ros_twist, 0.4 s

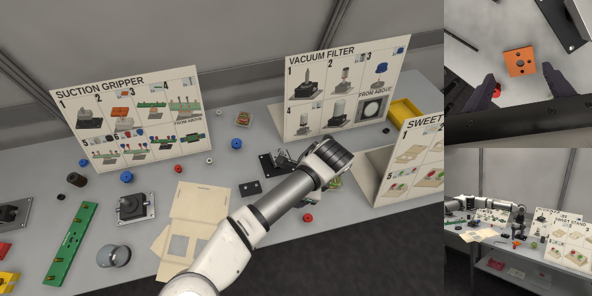R 620 -438 59, 0 1 -100, 62 -78 -1, 74. Base. Camera 603 -163 655, 41 -27 -87, -60 -80 -4

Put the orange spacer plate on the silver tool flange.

twist: {linear: {x: 0.006, y: -0.006, z: -0.083}, angular: {x: 0.00, y: 0.00, z: 0.00}}
gripper: {position: 0.074}
cmd_vel: {linear: {x: 0.000, y: 0.000}, angular: {z: 0.000}}
